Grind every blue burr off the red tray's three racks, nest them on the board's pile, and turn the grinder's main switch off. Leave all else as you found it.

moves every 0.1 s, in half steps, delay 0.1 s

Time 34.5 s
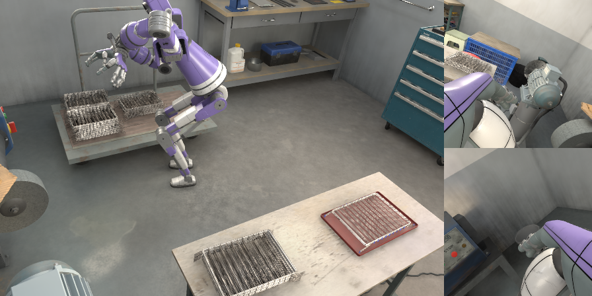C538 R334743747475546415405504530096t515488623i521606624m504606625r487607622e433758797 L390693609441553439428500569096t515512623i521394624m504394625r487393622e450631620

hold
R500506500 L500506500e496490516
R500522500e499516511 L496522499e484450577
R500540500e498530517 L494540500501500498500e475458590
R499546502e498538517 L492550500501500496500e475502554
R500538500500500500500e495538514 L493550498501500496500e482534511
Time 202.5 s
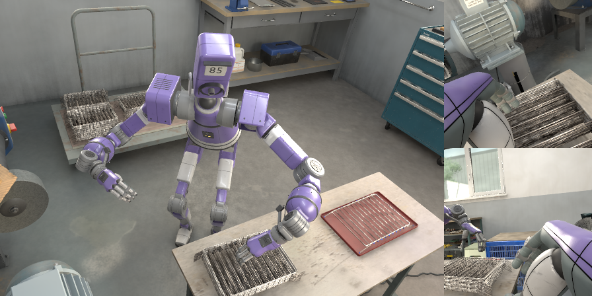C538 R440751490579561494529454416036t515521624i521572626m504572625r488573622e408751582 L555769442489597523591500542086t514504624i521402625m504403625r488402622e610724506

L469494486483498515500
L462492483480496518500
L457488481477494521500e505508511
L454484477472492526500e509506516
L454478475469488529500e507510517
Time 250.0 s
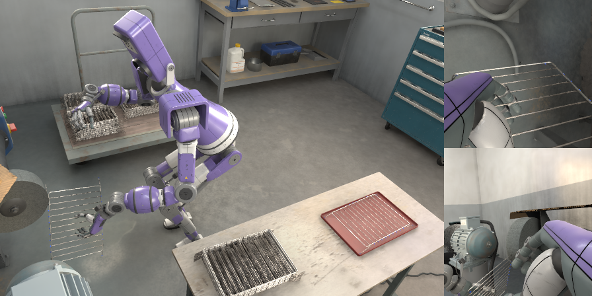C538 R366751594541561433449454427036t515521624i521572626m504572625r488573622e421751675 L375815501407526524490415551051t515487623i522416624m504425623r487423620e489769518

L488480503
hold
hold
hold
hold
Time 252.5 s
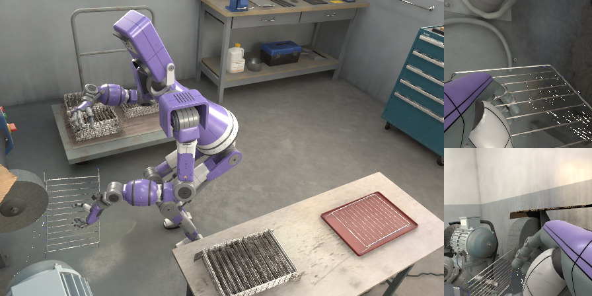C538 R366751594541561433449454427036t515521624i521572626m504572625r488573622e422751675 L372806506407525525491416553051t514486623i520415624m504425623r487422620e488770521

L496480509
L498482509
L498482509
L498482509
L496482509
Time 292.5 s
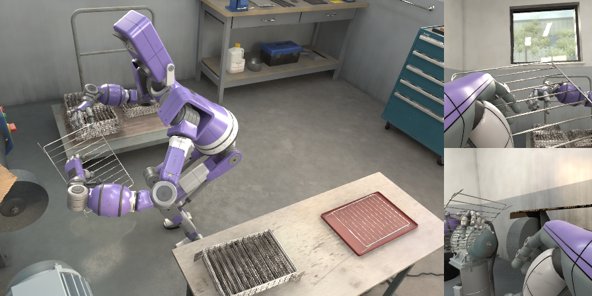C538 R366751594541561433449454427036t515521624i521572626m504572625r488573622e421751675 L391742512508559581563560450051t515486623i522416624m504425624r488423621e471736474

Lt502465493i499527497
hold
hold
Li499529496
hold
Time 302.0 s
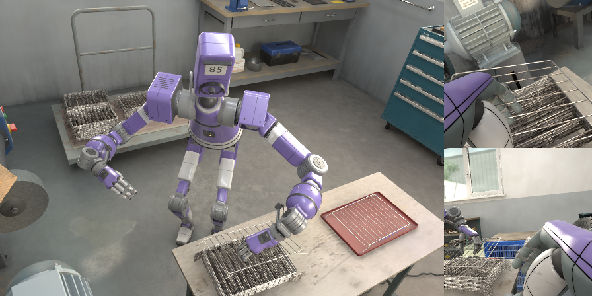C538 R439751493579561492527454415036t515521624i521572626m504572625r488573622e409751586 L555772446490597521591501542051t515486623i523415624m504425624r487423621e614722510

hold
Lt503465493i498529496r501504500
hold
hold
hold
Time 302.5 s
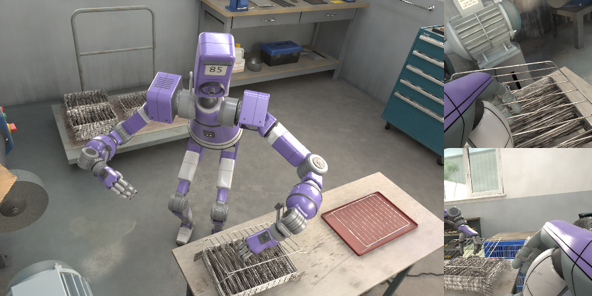C538 R439751493579561492527454415036t515521624i521572626m504572625r488573622e409751586 L555772446490597521591501542052t515487623i522415624m504425624r488423621e614722510

hold
hold
hold
hold
hold
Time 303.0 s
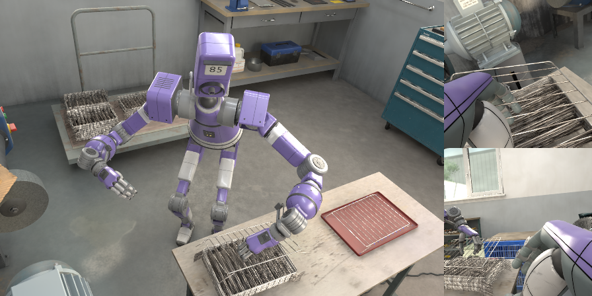C538 R439751493579561492527454415036t515521624i521572626m504572625r488573622e409751586 L555772446490597521591501542051t515487623i522415624m504425624r488423621e614722510

hold
hold
hold
hold
hold
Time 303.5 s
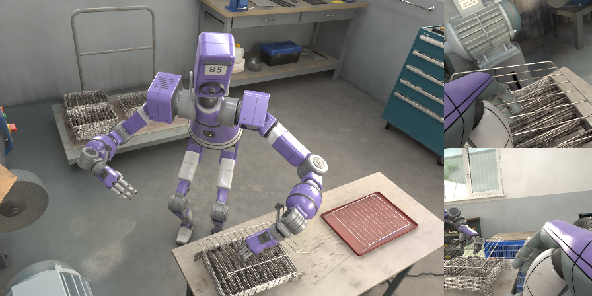C538 R439751493579561492527454415036t515521624i521572626m504572625r488573622e409751586 L555772446490597521591501542051t515487623i522415624m504425624r488423621e614722510

hold
hold
hold
hold
hold
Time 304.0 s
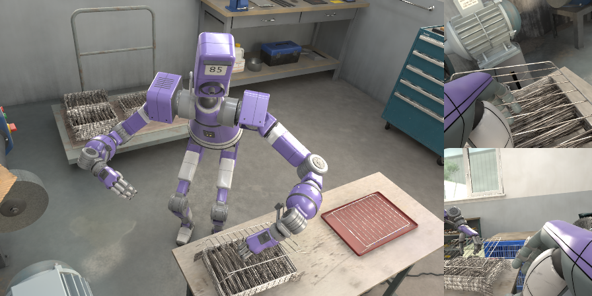C538 R439751493579561492527454415036t515521624i521572626m504572625r488573622e409751586 L555772446490597521591501542051t515487623i522415624m504425624r488423621e614722510

hold
hold
hold
hold
hold
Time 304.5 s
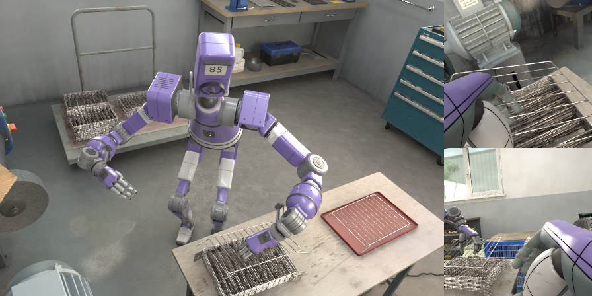C538 R439751493579561492527454415036t515521624i521572626m504572625r488573622e409751586 L555772446490597521591501542051t515487623i522415624m504425624r488423621e614722510

hold
hold
hold
hold
hold
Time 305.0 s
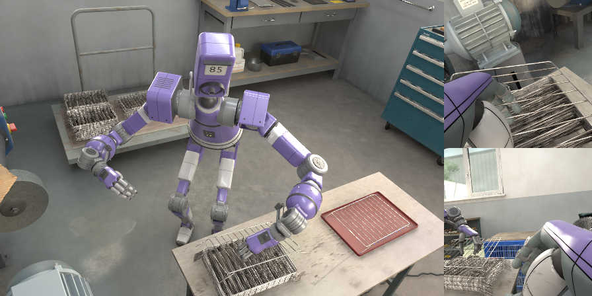C538 R439751493579561492527454415036t515521624i521572626m504572625r488573622e409751586 L555772446490597521591501542051t515487623i522415624m504425624r488423621e614722510

Lt504464492
hold
hold
hold
hold
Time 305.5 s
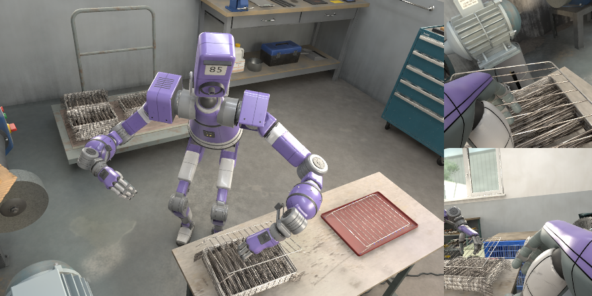C538 R439751493579561492527454415036t515521624i521572626m504572625r488573622e409751586 L555772446490597521591501542051t516486623i522415624m504425624r488423621e614722510

hold
hold
hold
hold
hold
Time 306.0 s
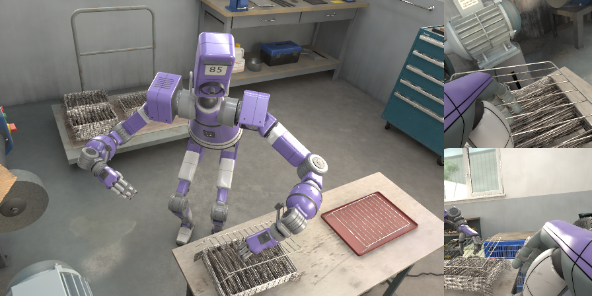C538 R439751493579561492527454415036t515521624i521572626m504572625r488573622e409751586 L555772446490597521591501542051t516486623i522415624m504425624r488423621e614722510

hold
hold
hold
hold
hold
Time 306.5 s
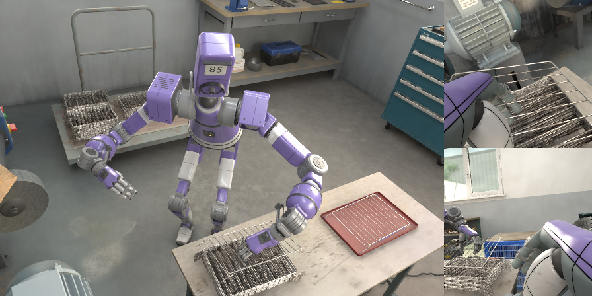C538 R439751493579561492527454415036t515521624i521572626m504572625r488573622e409751586 L555772446490597521591501542051t516486623i522415624m504425624r488423621e614722510

Lt502465492
hold
hold
hold
hold
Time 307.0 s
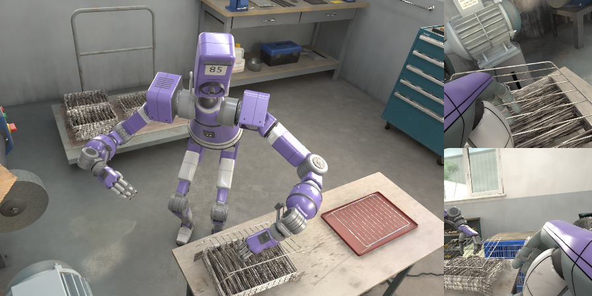C538 R439751493579561492527454415036t515521624i521572626m504572625r488573622e409751586 L555772446490597521591501542051t515486623i522415624m504425624r488423621e614722510

hold
hold
hold
hold
hold
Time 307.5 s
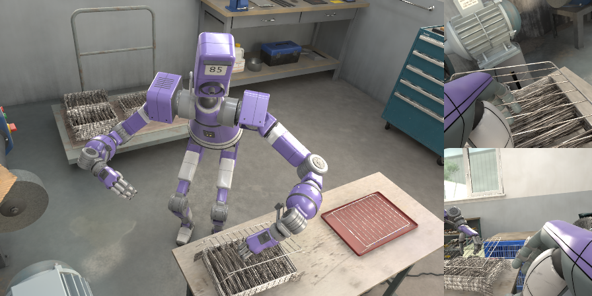C538 R439751493579561492527454415036t515521624i521572626m504572625r488573622e409751586 L555772446490597521591501542051t515486623i521415624m504425624r488423621e614722510

hold
hold
hold
hold
hold
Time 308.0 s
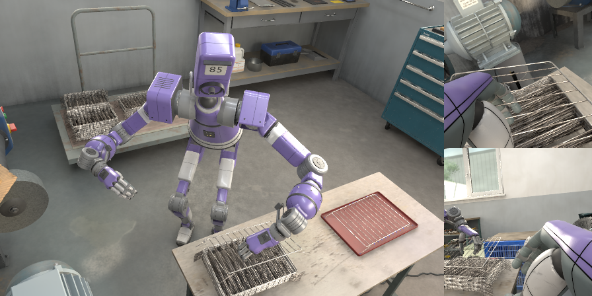C538 R439751493579561492527454415036t515521624i521572626m504572625r488573622e409751586 L555772446490597521591501542051t515486623i521415624m504425624r488423621e614722510

hold
hold
hold
hold
hold
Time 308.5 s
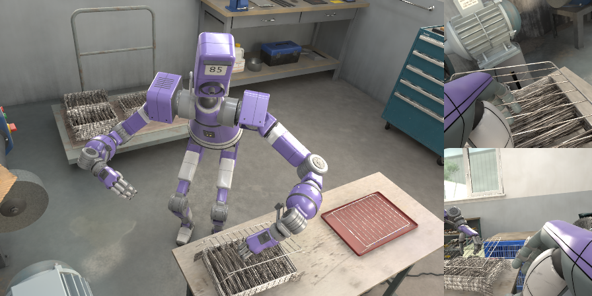C538 R439751493579561492527454415036t515521624i521572626m504572625r488573622e409751586 L555772446490597521591501542051t515486623i521415624m504425624r488423621e614722510

hold
hold
hold
Lt501465493r500504499
hold
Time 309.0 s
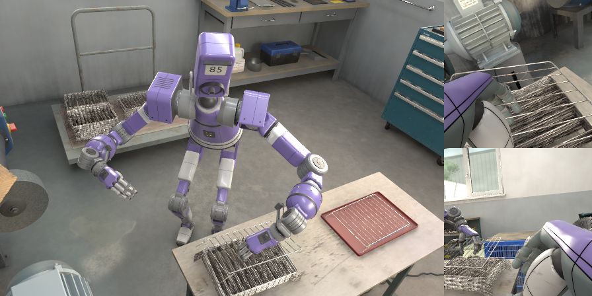C538 R439751493579561492527454415036t515521624i521572626m504572625r488573622e409751586 L555772446490597521591501542051t515486623i521415624m504425624r488423621e614722510

hold
hold
hold
hold
L496516499502500499500
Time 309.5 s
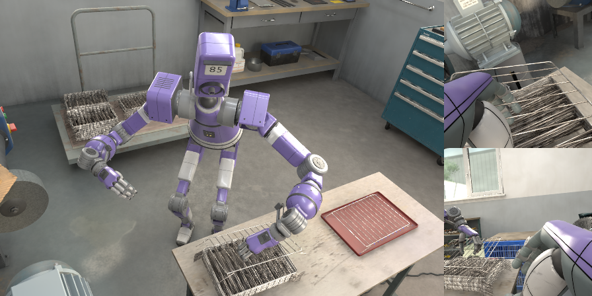C538 R439751493579561492527454415036t515521624i521572626m504572625r488573622e409751586 L555772446490597521591501542051t514487623i521415624m504425624r488423620e614722510

L493532498
L493538498502500499500
L495532497
L498528499t504464492
L501522498
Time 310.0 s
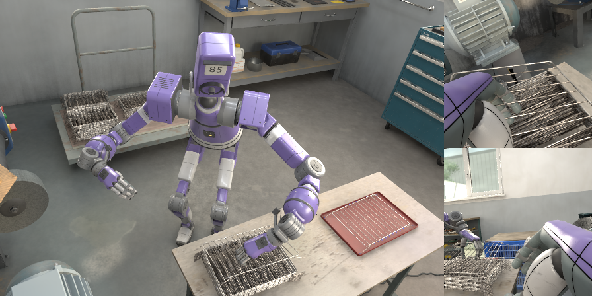C538 R439751493579561492527454415036t515521624i521572626m504572625r488573622e409751586 L553778446490597522591500542051t514487623i521415624m504425624r488423620e612725509

L503514495499500498500
L502508493
L502504491
L504502493500500500500t502473496i499522498r500502500
Lt500491499i500508500m500501500r500501500
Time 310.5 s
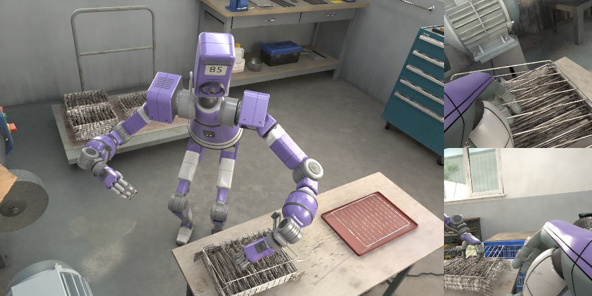C538 R439751493579561492527454415036t515521624i521572626m504572625r488573622e409751586 L554782444491597522591499542051t515486623i522415624m504425624r488424620e610727508

L501500498t499500500i500500501m500499500r500499500
Lt499500500i500499500m500498500r500498500
Lt499499500
hold
hold
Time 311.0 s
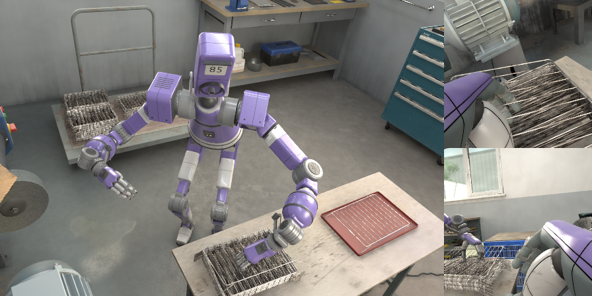C538 R439751493579561492527454415036t515521624i521572626m504572625r488573622e409751586 L554782444491597522591499542058t516490623i522412624m504423624r487422620e610727508

Li500502500
Lt499497500
Li500503501
hold
Lt499496500
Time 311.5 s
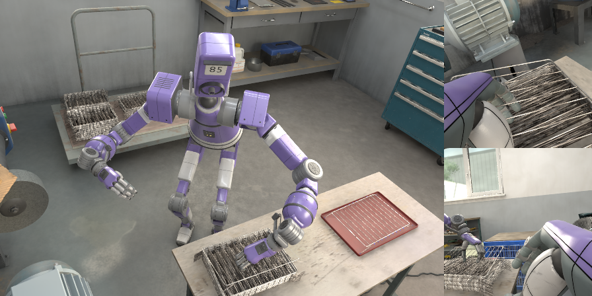C538 R439751493579561492527454415036t515521624i521572626m504572625r488573622e409751586 L554782444491597522591499542057t515490623i522412624m504423624r487422620e610727508

hold
Lt498496500i500504500r501499500
Lt498497500i500503500m500498500r501498500
Lr501498500
L501500498t499499500i499501500m500497500r500497500
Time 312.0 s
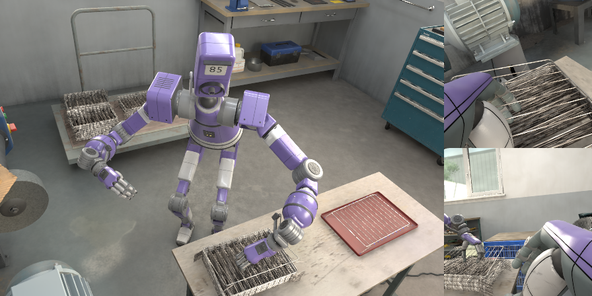C538 R439751493579561492527454415036t515521624i521572626m504572625r488573622e409751586 L554782444491597522591499542057t515490623i522412624m504423624r488421620e610727508

L501500496i499500500r499498500
L503500495t499500500i500499500m500497500r499498500
L503500495t500501500m500494501r500495501
L502500493i500501501r500495501
L500500494t500503501i499500501m500494501r500495501
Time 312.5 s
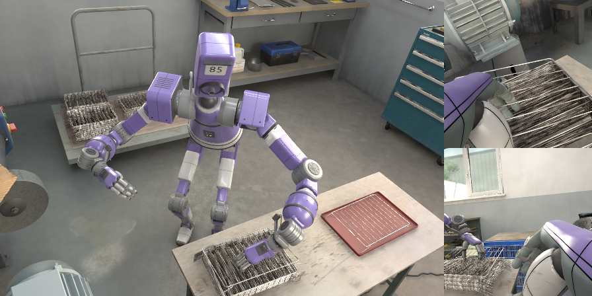C538 R439751493579561492527454415036t515521624i521572626m504572625r488573622e409751586 L555783443491597522591499542062t514491624i521410624m504419624r488417620e609727507

L501500496t500502501m500497501
L503500495t500504501i499498501m500496501r500497500
L503500495t501504500i500498500m500497500r500497500
Lt501506500i500496500m500495500r500495500
Lt501504500i500496500
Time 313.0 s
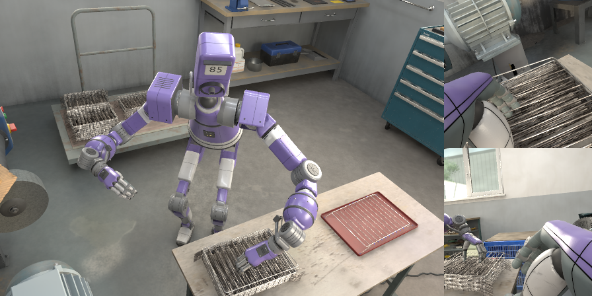C538 R439751493579561492527454415036t515521624i521572626m504572625r488573622e409751586 L555783441491597522591499542074t514498624i520407626m504410626r488410621e608728506

Lt501502500i500499500
L500498500t500502500i501500500m500497500r500497500
L499494498t500501500r500497500
L499484498t500502500i500498500m500496500r500496500
L500470500
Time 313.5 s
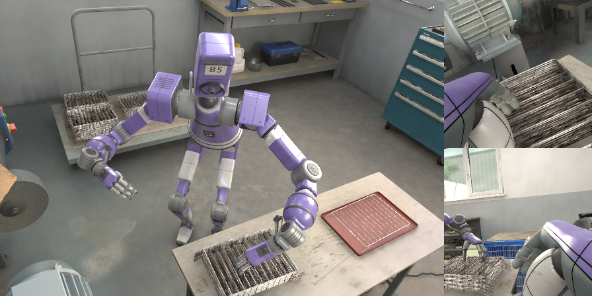C538 R439751493579561492527454415036t515521624i521572626m504572625r488573622e409751586 L555782441491597522591499542082t515502624i521405625m504405625r488405621e608727506

L502456501
L500450500
L500448500
L500458500
L500468500
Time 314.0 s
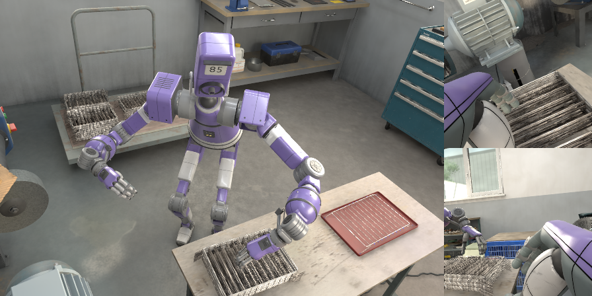C538 R439751493579561492527454415036t515521624i521572626m504572625r488573622e409751586 L555772441491597522591499542086t515504624i521403625m504402625r487402621e610723506

L500484500
L500494500
hold
hold
hold
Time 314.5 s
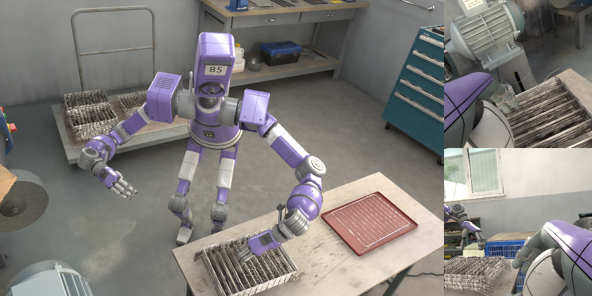C538 R439751493579561492527454415036t515521624i521572626m504572625r488573622e409751586 L555767441491597522591499542086t515504624i521403625m504402625r487402621e611722506

hold
hold
hold
hold
hold
